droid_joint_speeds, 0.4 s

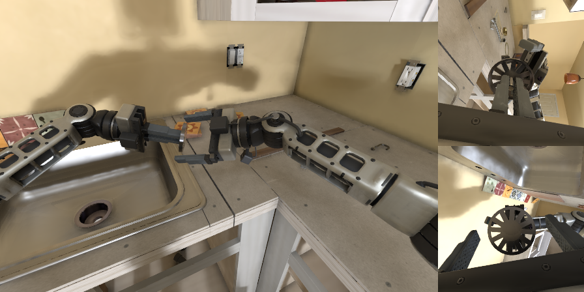R joints 74 -1 -74 63 -48 41 -93, 473 240 1080, -12 97 -22, -87 -21 -45, 104. L joints 22 63 -11 95 136 -66 4, 466 262 1082, 32 -93 -19, -22 -27 94, 9. Torso joints 426. Camera 124 30 1319, 79 28 -55, 34 -94 0

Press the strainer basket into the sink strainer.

[0.04, 0.36, 0.00, 0.30, 0.11, 0.06, 0.02, 0.06, -0.14, 0.27, 0.15, -0.14, 0.07, -0.26, -0.08, 1.00, 0.001]
